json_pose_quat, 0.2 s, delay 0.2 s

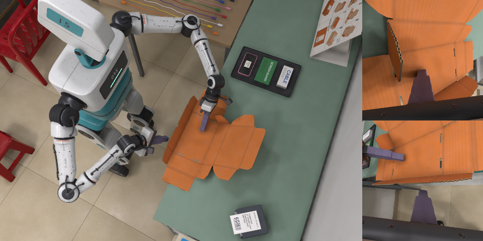R 388 -81 897, 36 55 -76, -8 -79 -61, 0. L 528 48 877, 2 -58 -81, 0 -81 58, 0. Base. Camera 738 -504 2422, -19 33 -93, 91 42 -4
{"right": {"position": [0.388, -0.081, 0.897], "rotation": [0.309, -0.933, 0.095, -0.160], "gripper": 0.000}, "left": {"position": [0.528, 0.048, 0.877], "rotation": [0.305, 0.952, 0.004, 0.009], "gripper": 0.000}, "base": [0.000, 0.000, 0.000]}

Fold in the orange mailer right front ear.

{"right": {"position": [0.400, -0.176, 0.887], "rotation": [0.338, -0.934, 0.107, -0.046]}, "left": {"position": [0.524, 0.047, 0.866], "rotation": [0.300, 0.954, 0.004, 0.001]}}
